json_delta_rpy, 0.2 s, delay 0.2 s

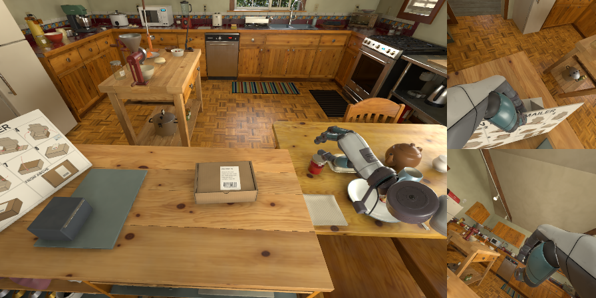R 677 -237 247, 74 37 -57, 51 25 82, 18, tips 21 38 153, 30 77 155, 6 77 154. L 514 926 260, 46 -64 -61, -23 -75 62, 0, tips 21 -50 152, 29 -67 154, 5 -70 154. Base. Head 9 41. Camera 165 13 647, 74 11 -66, 15 -99 0

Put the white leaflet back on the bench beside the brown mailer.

{"left": {"position": {"x": -0.4, "y": 0.0, "z": 7.1}}}
